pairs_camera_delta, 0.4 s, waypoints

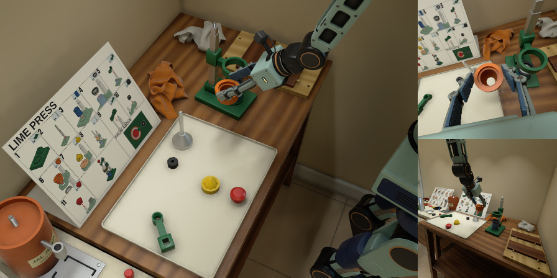R 58 -146 1243, -64 19 74, 44 -70 56, 71. Base. Camera 1100, 1 -62 -78

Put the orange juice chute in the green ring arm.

position x=+22 y=-103 z=+52 rotation rx=+0.4 ry=+7.7 rz=+9.5 grip=-9
